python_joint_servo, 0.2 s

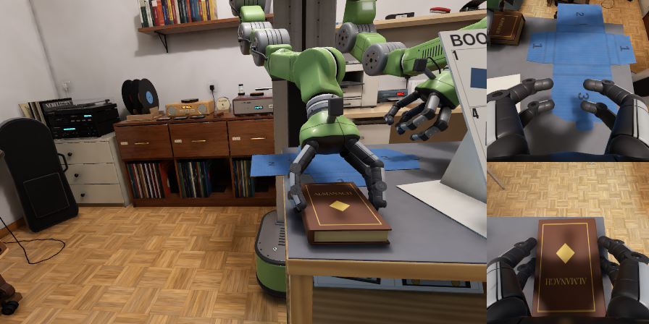R joints -24 31 31 21 -1 -53 127, 747 50 32, 64 9 -77, 13 -99 -1, 94, tips 18 -55 146, 18 55 146, -18 58 146, -18 -58 145. L joints 26 -14 64 52 98 -141 50, 484 213 77, 10 -66 -74, -99 -16 0, 40, tips 18 28 131, 18 -28 131, -18 -28 131, -18 28 131. Torso joints 700. Base. Camera 1113 0 229, -92 -23 -33, -22 97 -7
right.servo_j([-0.419, 0.547, 0.542, 0.371, -0.009, -0.925, 2.224])
right.gripper.move(0.094)
right.move_thumb(0.018, -0.055, 0.146)
right.move_index(0.018, 0.055, 0.146)
right.move_middle(-0.018, 0.058, 0.146)
right.move_ring(-0.018, -0.058, 0.145)
left.servo_j([0.446, -0.249, 1.112, 0.906, 1.702, -2.464, 0.877])
left.gripper.move(0.040)
left.move_thumb(0.018, 0.028, 0.131)
left.move_index(0.018, -0.028, 0.131)
left.move_middle(-0.018, -0.028, 0.131)
left.move_ring(-0.018, 0.028, 0.131)
torso.move(0.700)
base.move(0.000, 0.000, 0.000)

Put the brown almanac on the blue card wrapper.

right.servo_j([-0.422, 0.498, 0.617, 0.395, 0.014, -0.981, 2.229])
right.gripper.move(0.095)
right.move_middle(-0.018, 0.047, 0.147)
right.move_ring(-0.018, -0.048, 0.147)
left.servo_j([0.446, -0.252, 1.114, 0.908, 1.702, -2.465, 0.879])
left.move_thumb(0.018, 0.028, 0.130)
